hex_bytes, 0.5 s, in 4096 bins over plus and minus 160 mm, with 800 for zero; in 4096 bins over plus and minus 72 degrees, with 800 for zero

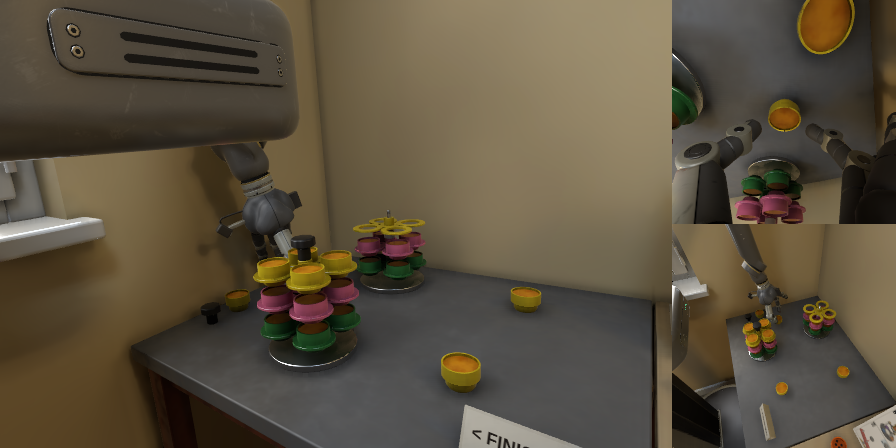R -107 261 763, 24 97 10, -39 0 92, 57, tips 0 -42 176, 30 124 157, 0 39 178, -30 124 157. Camera 324, -2 22 98, 100 8 0

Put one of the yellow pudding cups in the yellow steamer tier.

84180790580480080E9F6800800800800800800800800800800800800
